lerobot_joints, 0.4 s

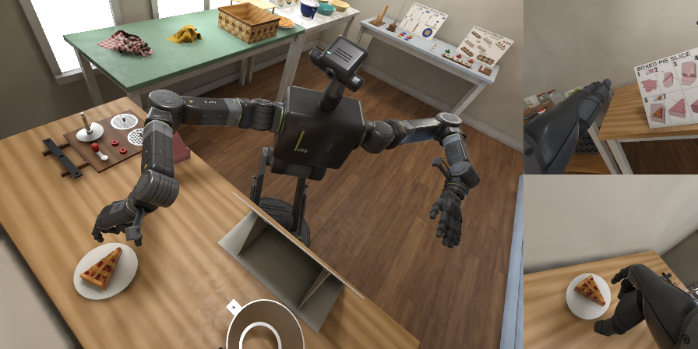R joints 119 64 -109 83 61 -96 105, 527 -536 1005, 14 -1 -99, 5 -100 1, 53, tips 15 1 124, 15 93 125, 6 44 74, -10 40 66, -22 39 59. L joints 85 115 -73 131 128 -29 -11, 360 330 1056, 33 -47 -82, -86 21 -46, 29, tips 55 -104 74, 27 -143 97, 5 -153 102, -18 -145 98, -40 -123 85. Torso joints 240. Base. Camera 809 -262 1676, -66 9 -75, -7 98 18
{"right_j1.pos": 118.6, "right_j2.pos": 63.5, "right_j3.pos": -109.3, "right_j4.pos": 83.5, "right_j5.pos": 61.4, "right_j6.pos": -95.7, "right_j7.pos": 105.0, "right_grip.pos": 55, "right_thumb_x.pos": 15.2, "right_thumb_y.pos": 0.7, "right_thumb_z.pos": 124.4, "right_index_x.pos": 15.0, "right_index_y.pos": 93.1, "right_index_z.pos": 125.3, "right_middle_x.pos": 6.1, "right_middle_y.pos": 43.8, "right_middle_z.pos": 74.2, "right_ring_x.pos": -9.8, "right_ring_y.pos": 40.1, "right_ring_z.pos": 65.9, "right_little_x.pos": -21.6, "right_little_y.pos": 39.5, "right_little_z.pos": 59.3, "left_j1.pos": 84.6, "left_j2.pos": 114.7, "left_j3.pos": -72.5, "left_j4.pos": 131.3, "left_j5.pos": 128.5, "left_j6.pos": -29.2, "left_j7.pos": -11.3, "left_grip.pos": 31, "left_thumb_x.pos": 55.3, "left_thumb_y.pos": -103.8, "left_thumb_z.pos": 74.2, "left_index_x.pos": 26.6, "left_index_y.pos": -143.2, "left_index_z.pos": 97.1, "left_middle_x.pos": 4.5, "left_middle_y.pos": -153.4, "left_middle_z.pos": 101.8, "left_ring_x.pos": -17.8, "left_ring_y.pos": -144.5, "left_ring_z.pos": 97.8, "left_little_x.pos": -39.7, "left_little_y.pos": -123.0, "left_little_z.pos": 85.4, "t1.pos": 239.7, "forward.pos": 0.0, "left.pos": 0.0, "turn_left.pos": 0.0}

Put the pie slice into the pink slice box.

{"right_j1.pos": 108.1, "right_j2.pos": 58.6, "right_j3.pos": -109.0, "right_j4.pos": 67.6, "right_j5.pos": 61.0, "right_j6.pos": -89.1, "right_j7.pos": 113.8, "right_grip.pos": 55, "right_thumb_x.pos": 15.2, "right_thumb_y.pos": 0.4, "right_thumb_z.pos": 124.4, "right_index_x.pos": 15.1, "right_index_y.pos": 93.4, "right_index_z.pos": 125.3, "right_middle_x.pos": 6.1, "right_middle_y.pos": 43.8, "right_middle_z.pos": 74.3, "right_ring_x.pos": -9.6, "right_ring_y.pos": 40.2, "right_ring_z.pos": 65.1, "right_little_x.pos": -21.4, "right_little_y.pos": 39.5, "right_little_z.pos": 59.4, "left_j1.pos": 84.6, "left_j2.pos": 114.7, "left_j3.pos": -72.5, "left_j4.pos": 131.3, "left_j5.pos": 128.5, "left_j6.pos": -29.3, "left_j7.pos": -11.3, "left_grip.pos": 31, "left_thumb_x.pos": 55.3, "left_thumb_y.pos": -103.8, "left_thumb_z.pos": 74.2, "left_index_x.pos": 26.6, "left_index_y.pos": -142.7, "left_index_z.pos": 96.9, "left_middle_x.pos": 4.7, "left_middle_y.pos": -152.7, "left_middle_z.pos": 102.2, "left_ring_x.pos": -17.7, "left_ring_y.pos": -144.7, "left_ring_z.pos": 97.6, "left_little_x.pos": -39.6, "left_little_y.pos": -123.0, "left_little_z.pos": 85.4, "t1.pos": 239.7, "forward.pos": 0.0, "left.pos": 0.0, "turn_left.pos": 0.0}
